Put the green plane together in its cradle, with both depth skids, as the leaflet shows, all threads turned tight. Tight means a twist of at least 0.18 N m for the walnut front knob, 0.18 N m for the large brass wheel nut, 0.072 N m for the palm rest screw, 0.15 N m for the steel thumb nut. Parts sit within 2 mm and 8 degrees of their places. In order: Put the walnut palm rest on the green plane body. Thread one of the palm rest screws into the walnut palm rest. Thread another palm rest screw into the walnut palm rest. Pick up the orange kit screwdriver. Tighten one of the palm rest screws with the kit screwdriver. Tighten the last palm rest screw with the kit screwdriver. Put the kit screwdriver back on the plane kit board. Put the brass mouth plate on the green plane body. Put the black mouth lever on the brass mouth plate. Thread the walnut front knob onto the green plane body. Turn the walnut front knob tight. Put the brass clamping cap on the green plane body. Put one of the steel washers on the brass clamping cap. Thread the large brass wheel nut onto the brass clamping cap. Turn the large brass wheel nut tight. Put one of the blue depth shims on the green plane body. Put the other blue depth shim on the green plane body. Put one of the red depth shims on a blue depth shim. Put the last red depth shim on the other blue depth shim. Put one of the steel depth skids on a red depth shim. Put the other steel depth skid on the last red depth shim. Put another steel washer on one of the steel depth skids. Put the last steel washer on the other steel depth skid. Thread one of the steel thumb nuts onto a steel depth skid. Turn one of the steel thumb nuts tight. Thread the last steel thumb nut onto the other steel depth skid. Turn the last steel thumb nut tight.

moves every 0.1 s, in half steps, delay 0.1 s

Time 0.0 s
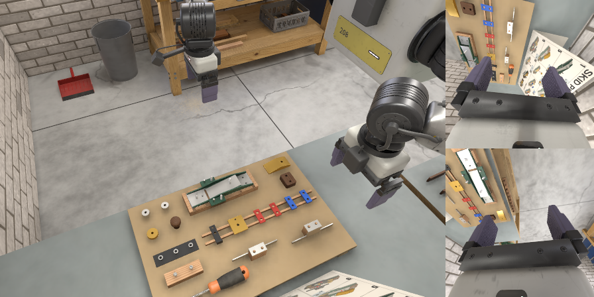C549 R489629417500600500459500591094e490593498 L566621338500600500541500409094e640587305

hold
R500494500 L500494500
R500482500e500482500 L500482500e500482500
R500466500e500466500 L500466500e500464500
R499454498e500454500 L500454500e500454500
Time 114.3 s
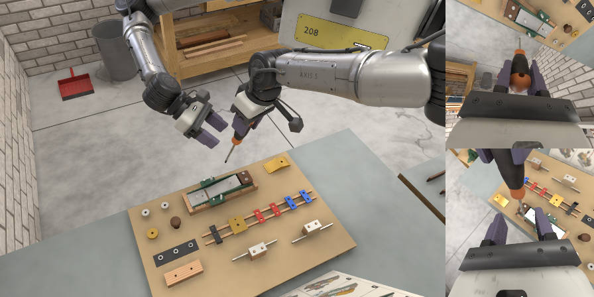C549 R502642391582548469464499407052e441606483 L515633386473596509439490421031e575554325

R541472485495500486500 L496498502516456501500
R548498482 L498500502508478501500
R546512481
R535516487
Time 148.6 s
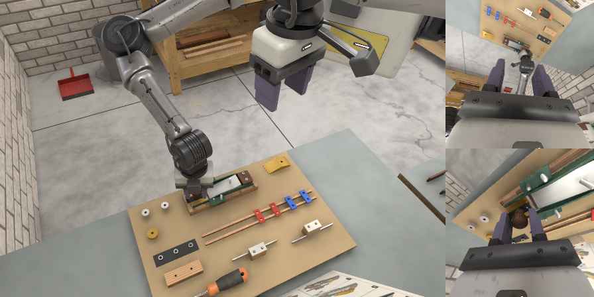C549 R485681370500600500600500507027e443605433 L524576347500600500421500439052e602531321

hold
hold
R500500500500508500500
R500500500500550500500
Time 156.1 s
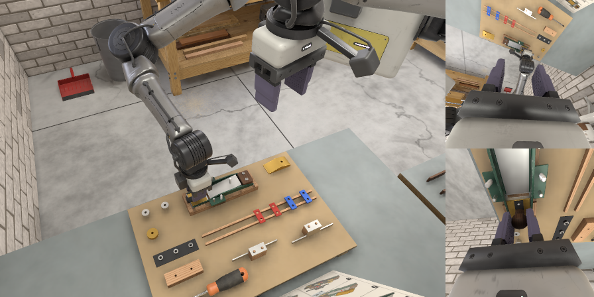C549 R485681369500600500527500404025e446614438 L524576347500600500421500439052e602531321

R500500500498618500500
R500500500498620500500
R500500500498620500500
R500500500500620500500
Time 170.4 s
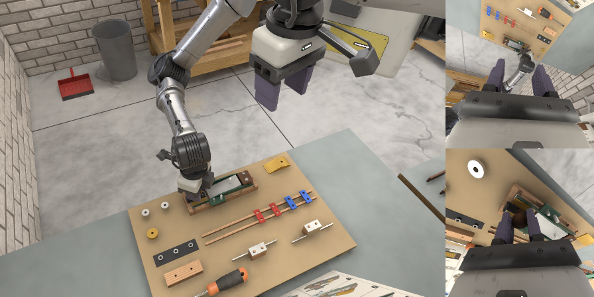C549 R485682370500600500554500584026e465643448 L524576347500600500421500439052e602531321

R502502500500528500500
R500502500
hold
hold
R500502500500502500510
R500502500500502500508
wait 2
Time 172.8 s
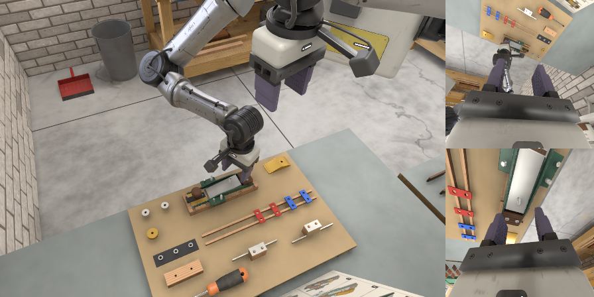C549 R516677386493600497409495542052e459635441 L524576347500600500421500439052e602531321

R568512535507386509500e510490449
R568510535509386509500e514488441
R566510535509386509500e521490435
R566512535511388509500e527490430
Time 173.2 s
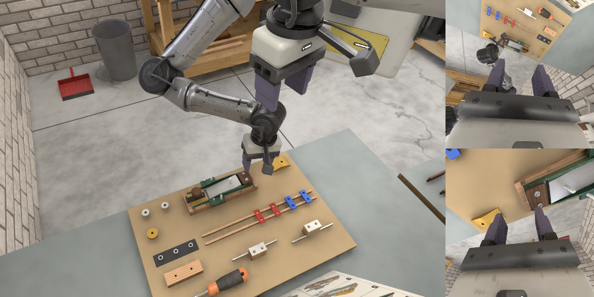C549 R532680395490599495415489448052e462633429 L524576347500600500421500439052e602531321

R560514533511386511500
R554514526513386511500
R546518524515388511500
R541520521515388511500
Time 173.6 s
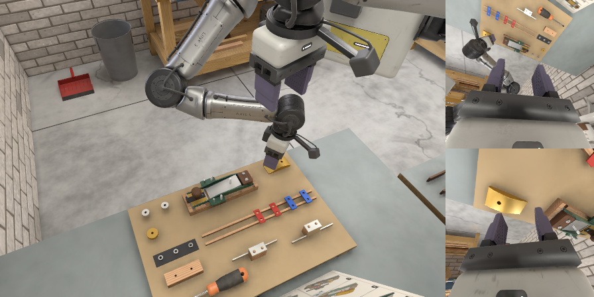C549 R544684401486599494485492402052e470630413 L524576347500600500421500439052e602531321

R529520516513402509500e537472433
R515520509510430507500e526476452
R506514504506460504500
R502506502504484500500
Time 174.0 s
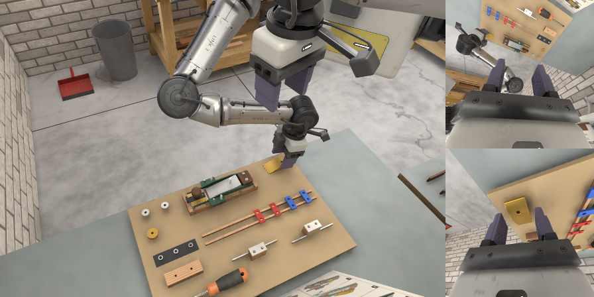C549 R548688403484598493539500408052e476625402 L524576347500600500421500439052e602531321

R500502500502496500500
R500500500500500500500
hold
hold
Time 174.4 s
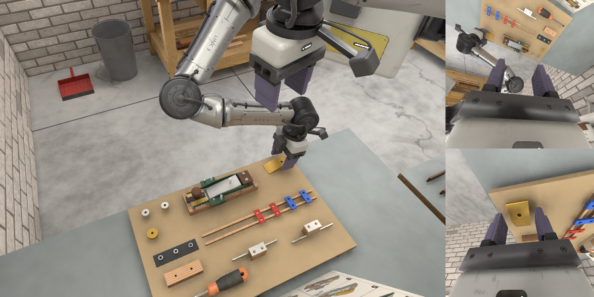C549 R549688404484598493541500409052e476625402 L524576347500600500421500439052e602531321

hold
hold
R500508500500502500500
R500516500
R500518500
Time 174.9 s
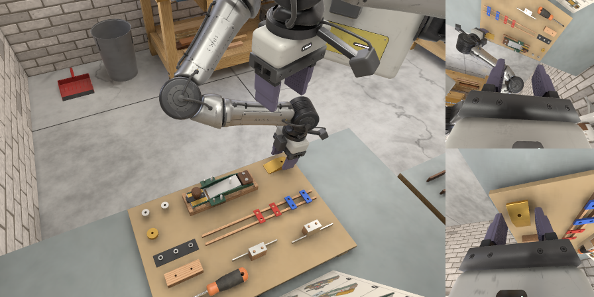C549 R549690404484599493540500409052e476626403 L524576347500600500421500439052e602531321

R500514500
hold
R500502500
R500500500500500500494
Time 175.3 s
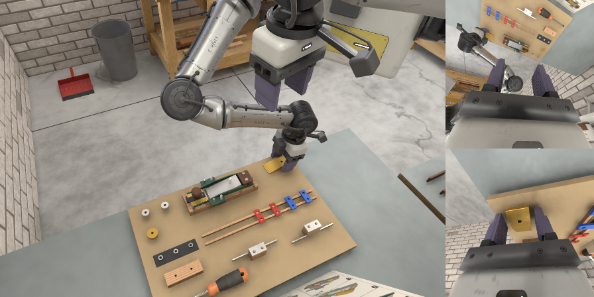C549 R549692404484599493540500409052e477627403 L524576347500600500421500439052e602531321

hold
hold
hold
hold
R500500500500500500494
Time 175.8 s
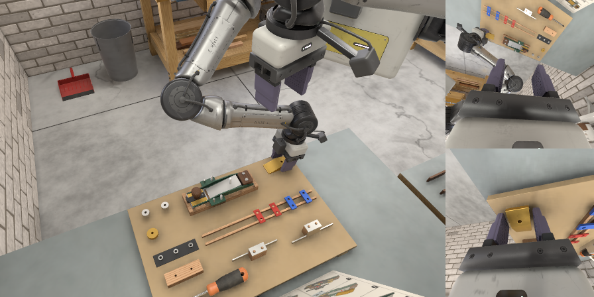C549 R549691404484598493540500408042e477627403 L524576347500600500421500439052e602531321

hold
R500500500500500500494
hold
R500500500500500500494
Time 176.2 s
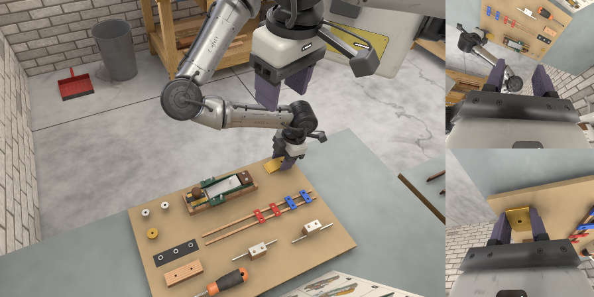C549 R549691404484598493540500409037e477627403 L524576347500600500421500439052e602531321

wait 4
R500496500
R498490500
R492472495500500498500
R481456489500500496500
R454446472502500494500
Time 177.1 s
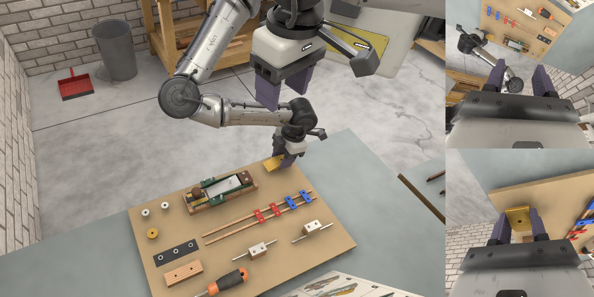C549 R546685402486599494540500409037e473623403 L525576347500600500421500439052e602531321

R431444459504500494500
R414450449505500492500
R410460447503500492500
R406466447503500492500
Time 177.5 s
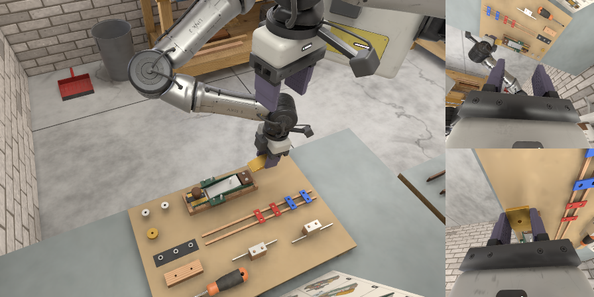C549 R530676393492600497540500409037e457607409 L524576347500600500421500439052e602531321

R408470445503500492500
R416482450503500492500
R429498459503500492500
R452516472502500494500
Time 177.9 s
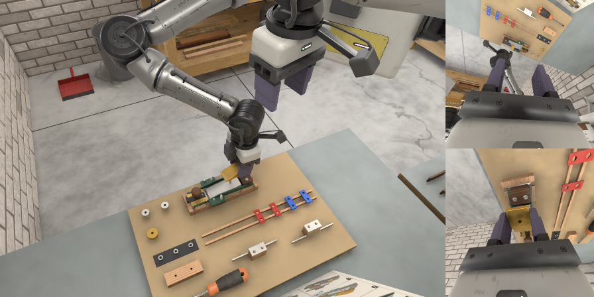C549 R512672382498600499541500409037e446596419 L524576347500600500421500439052e602531321

R475526484502500496500
R492520493
hold
hold
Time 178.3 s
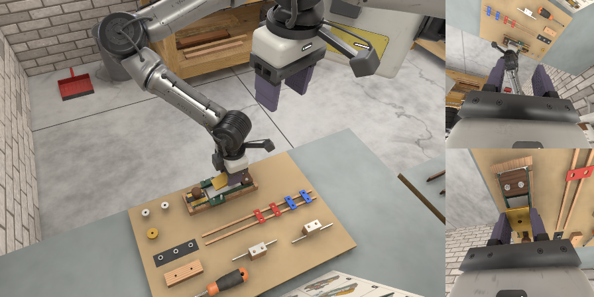C549 R508676380500600500541500409037e446597421 L525576347500600500421500439052e602531321

hold
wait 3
R500500500500500502500
R500502500
R500508500500500502500
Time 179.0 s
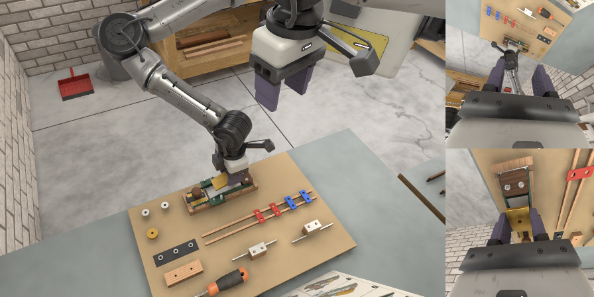C549 R508677380499600500541500409037e446597420 L525576347500600500421500439052e602531321

R500514500
R500516498e504504494
R500516498e504504494
R500514500
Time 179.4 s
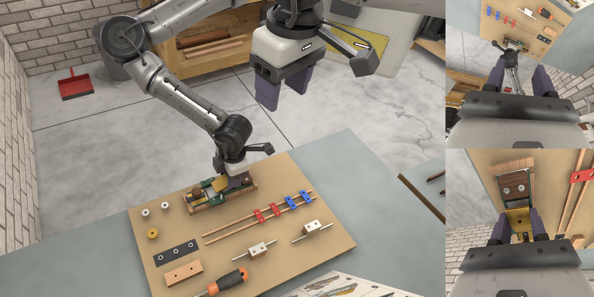C549 R508681380499600500541500409037e447599419 L524576347500600500421500439052e602531321

R500514500
R500510500
R500506500
R500502500
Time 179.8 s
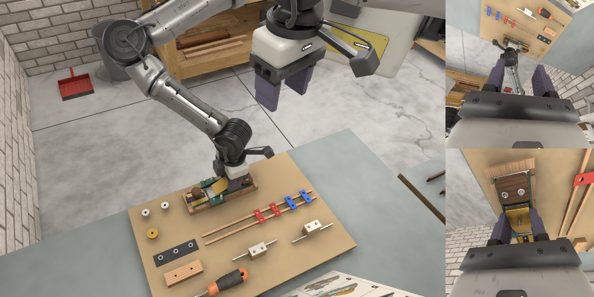C549 R509683380499600500541500409037e447600419 L524576347500600500421500439052e602531321

hold
hold
R500502500500500500510
R500502500500500500507
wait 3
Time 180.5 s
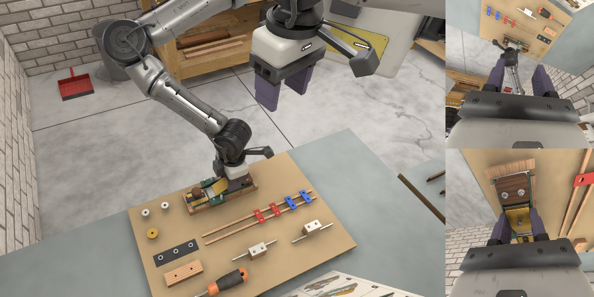C549 R509683380499600500541500409045e447600420 L525576347500600500421500439052e602531321

hold
hold
R500498500
R500490500
R500476500
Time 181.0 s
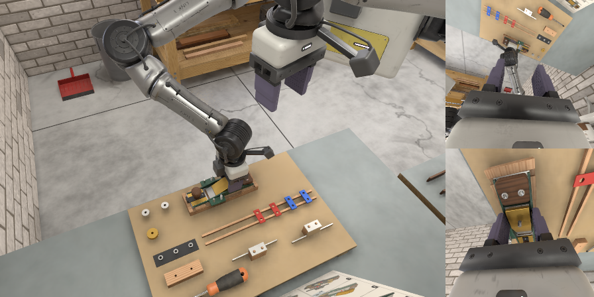C549 R509682380499600500541500409044e447600419 L525576347500600500421500439052e602531321

R491466487500504500494
R479458464500514500500
R461468435500528500500
R445494408500542500494
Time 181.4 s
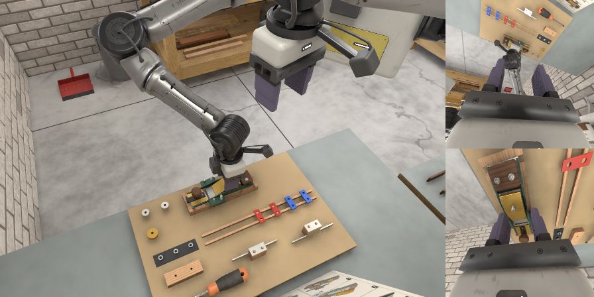C549 R504675372499600500530500405038e446595419 L524576347500600500421500439052e602531321

R436516393500550500494e518506471
R434526389500554498494e527514462
R436530393498556500494e533522458
R441536403498556500500e537530459
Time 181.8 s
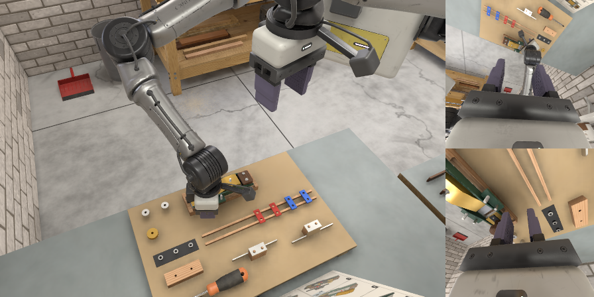C549 R488680346500600500486500401026e451598412 L524576347500600500421500439052e602531321

R456538424500546500500
R472540450500534500500
R484532473498520502500
R493518491498508502500
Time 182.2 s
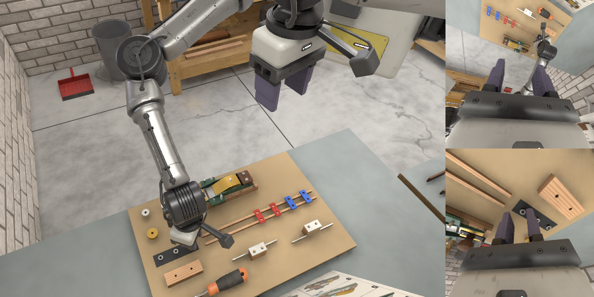C549 R483687337500600501465501406026e458604405 L525576347500600500421500439052e602531321

L500500500
R500500500
hold
hold
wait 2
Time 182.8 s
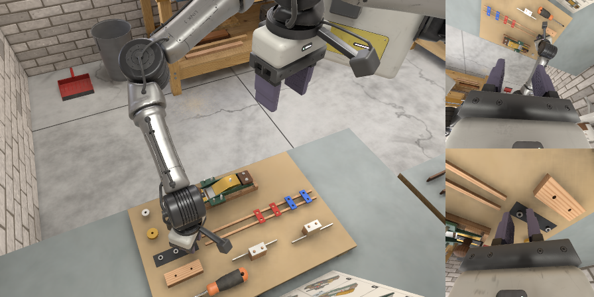C549 R483688337500600500464500407026e458604405 L525576347500600500421500439052e602531321

R500508500
R500516500500498498500
R500518502
R500514500
R500508500
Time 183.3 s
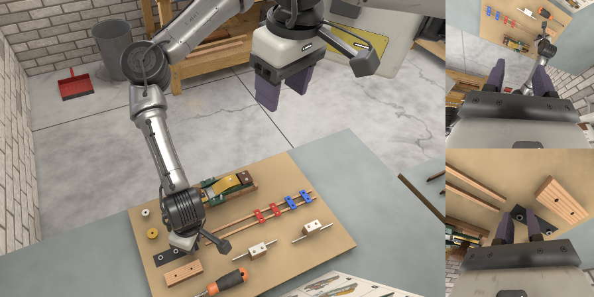C549 R482691337501600500465500406026e459607405 L525576347500600500421500439052e602531321

hold
hold
R500500500500500500497
hold
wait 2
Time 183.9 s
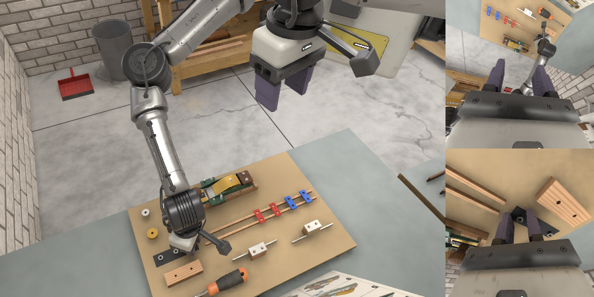C549 R482691337501600500465500406026e460607405 L525576347500600500421500439052e602531321

R500500500500500500497
R500500500500500500497
hold
R500500500500500500497
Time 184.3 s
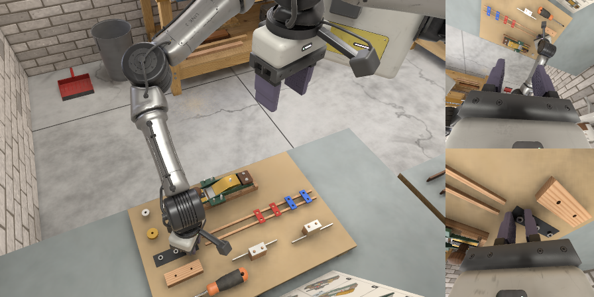C549 R482691337501600500465500406020e460607405 L525576347500600500421500439052e602531321

hold
R500500500500500500497
hold
R500500500500500500497
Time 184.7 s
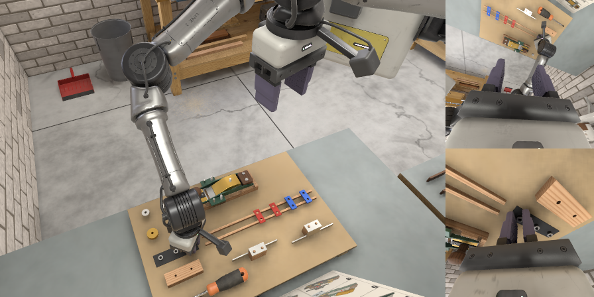C549 R482691337501600500465500406011e460607405 L525576347500600500421500439052e602531321

hold
R500500500500500500497
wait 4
R500492500
R502484502
R511470519500504500500
R525458542500508500500
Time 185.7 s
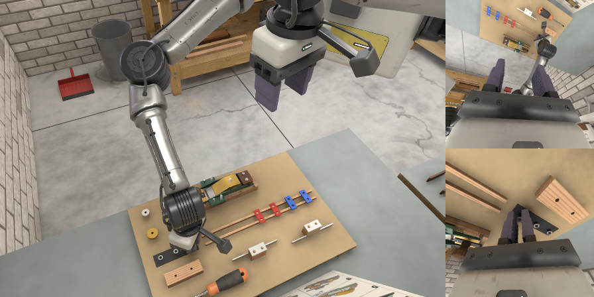C549 R484688338501600500464500407011e457605407 L525576347500600500421500439052e602531321

R543456573500512500500e459468539
R557462597502516500500e458474547
R564468609502518500500e464488549
R566472611500518500500e470496548
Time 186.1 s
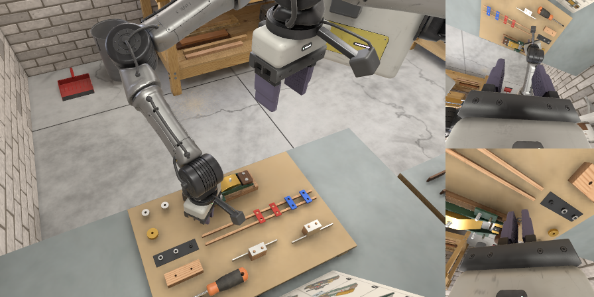C549 R497678360500600500452500412011e449600416 L525576347500600500421500439052e602531321

R562480605500518498500e477498540
R557488595502518498500e485510533
R543504571502514500500e494518524
R527516546500508500500
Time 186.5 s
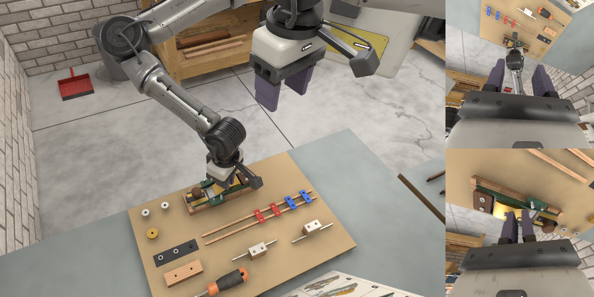C549 R507677378500600500443500418011e446601424 L525576347500600500421500439052e602531321

R514514521500504498500
hold
hold
hold
hold
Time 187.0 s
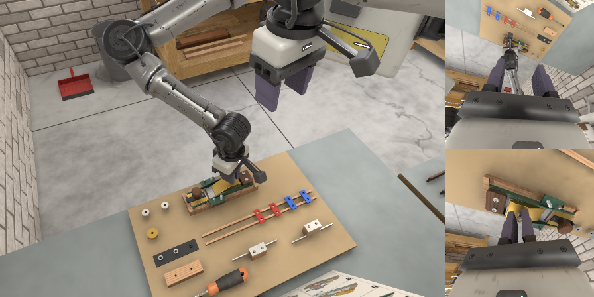C549 R508678380501600500442501419011e446603425 L525576347500600500421500439052e602531321

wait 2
R500502500500500502500
R500506500500502502500
R500510500
R500514500
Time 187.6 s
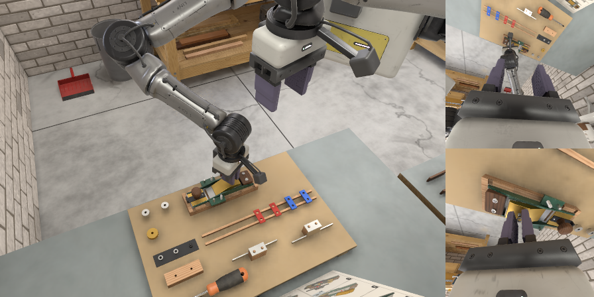C549 R508680380500600500441500419011e446604425 L525576347500600500421500439052e602531321

R500512500
R500508500
R500504500
hold
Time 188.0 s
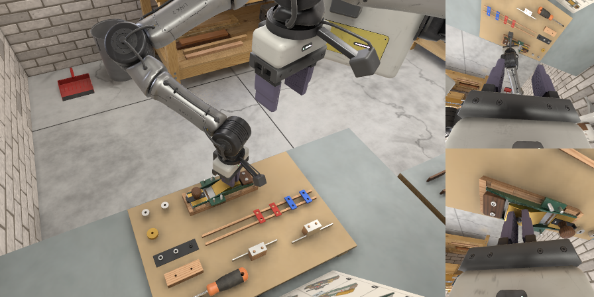C549 R508681380500600500441500419011e446605425 L525576347500600500421500439052e602531321

hold
R500500500502500500505
hold
hold
hold
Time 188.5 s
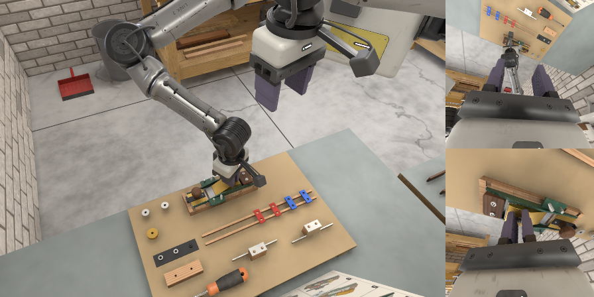C549 R508681380500600501441501419012e447605424 L525576347500600500421500439052e602531321

hold
R500496500
R500490500500500500527
R492472495500502500500
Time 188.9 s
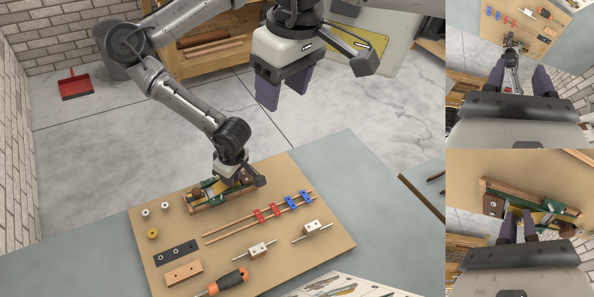C549 R508680380500600501441501419025e446604424 L525576347500600500421500439052e602531321

R481456487500504500500
R452458466498508500500
R424474448500510500500
R406496437500512500500
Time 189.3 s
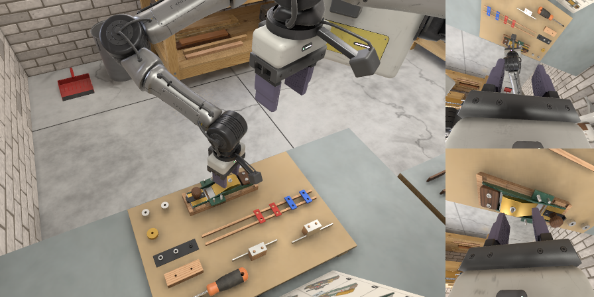C549 R501673375500600500438500422043e443598426 L525576347500600500421500439052e602531321

R403512433500512500500e496486498
R403520433500512502500e503492488
R403522433500512502500e507500484
R403524433500510500500e512508479
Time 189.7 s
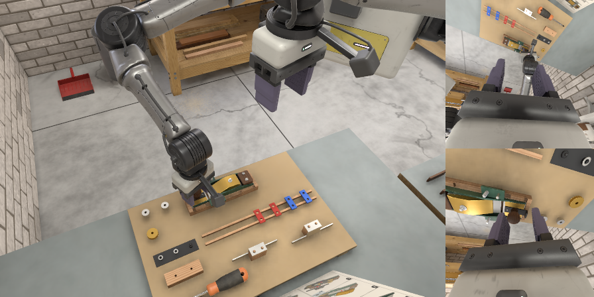C549 R477676358500600501430500429043e444596425 L525576347500600500421500439052e602531321

R408528437500510500500e516512475
R422536446498512500500
R437542457498512502500
R460544473500508502500
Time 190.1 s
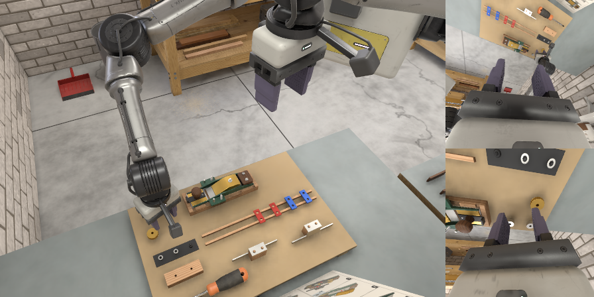C549 R461682347501600500425501434043e448601419 L524576347500600500421500439052e602531321

R481540485500506502500
R494526494
hold
hold
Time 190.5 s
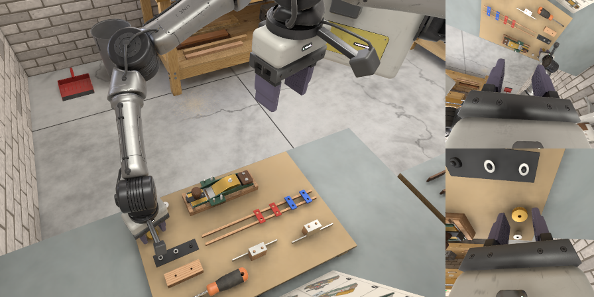C549 R457689344500600501422500437043e451604416 L525576347500600500421500439052e602531321

hold
hold
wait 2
R500508500500500498500
R500516500
